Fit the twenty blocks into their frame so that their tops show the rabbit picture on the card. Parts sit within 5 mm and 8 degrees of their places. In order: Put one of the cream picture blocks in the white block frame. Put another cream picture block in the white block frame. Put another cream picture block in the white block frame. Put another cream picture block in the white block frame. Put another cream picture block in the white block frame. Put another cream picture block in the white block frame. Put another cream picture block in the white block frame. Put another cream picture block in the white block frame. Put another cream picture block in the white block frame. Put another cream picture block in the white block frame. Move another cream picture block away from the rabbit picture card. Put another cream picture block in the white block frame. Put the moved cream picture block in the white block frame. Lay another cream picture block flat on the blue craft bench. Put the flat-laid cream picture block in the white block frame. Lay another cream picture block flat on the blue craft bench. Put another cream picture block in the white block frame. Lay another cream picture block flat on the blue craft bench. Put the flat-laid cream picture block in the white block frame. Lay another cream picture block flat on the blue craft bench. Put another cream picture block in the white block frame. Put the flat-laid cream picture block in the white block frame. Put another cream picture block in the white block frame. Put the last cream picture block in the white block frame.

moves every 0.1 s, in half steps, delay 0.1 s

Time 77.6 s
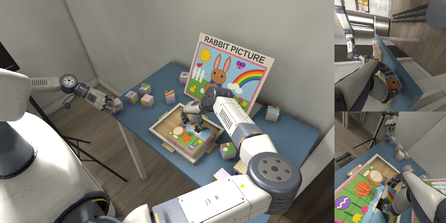C547 R509671388505600496428506569054t515512624i524581626m506581625r490541563l478540557e540608295 L416677428555572542440500580040t515481624i523427625m506427625r491460561l480460555e311610394

R492490506469500467500r500500502e468444567 L502488499498498501500r499500497l500500498
R503492496479500477500l501500501e479460541 L510474497497496504500
R515496485r500499501e497482506 L521462493495490507500
R522502477e509496482 L535454488490484512500r500499499l500499499e513494516
R524502476i499500500l500499501 L544450486488478515500
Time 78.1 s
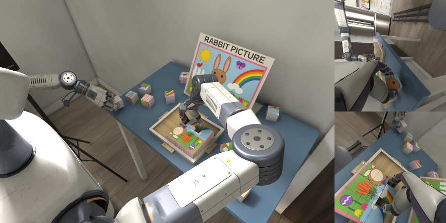C547 R510669386523595479431531566054t515512624i524581626m506582625r490540566l479540559e536598305 L419670428550576542435500576040t515482624i523427625m506427625r490460558l479460552e312608395

R517502482 L552454486484476517500
R511498487 L555456484482472517500r500499499l500499499
R508500494 L561460483477468517500
R505500497 L568462482475466518500
R499498503 L572468482474464519500r500498499
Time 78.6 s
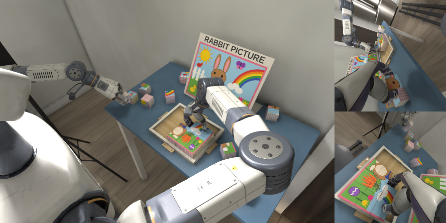C547 R513669383523595479431531566054t515512624i523582626m506582625r490540566l478539560e538598301 L433660424528588538419500559040t515482624i523427625m506427625r490459556l478459551e322605407

R492494506 L577474482471460518500
R492488506 L583482481464456517500
R496484505 L590490477458452515500e611470561
R498476501 L602494475453446514500e618468555
R502474499 L611496475449442511500e624472545
